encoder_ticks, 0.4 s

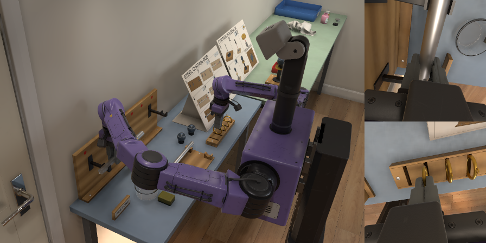R joints 147 110 34 130 -61 -123 75, 354 -395 75, 1 0 -100, -8 -100 0, 5. L joints 100 19 81 66 -45 -107 -15, 604 95 150, 0 0 -100, -100 8 0, 21. Torso joints 702. Base. Camera -23 1049 1073, 30 -78 -55, -92 -38 4
3717,3297,2430,3527,1351,651,2904,5,3185,2268,2968,2798,1538,827,1881,21,702,0,0,2048

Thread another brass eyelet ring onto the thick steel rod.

3782,3076,2388,3643,1218,928,3025,0,3184,2269,2967,2800,1539,827,1882,0,702,0,0,2048
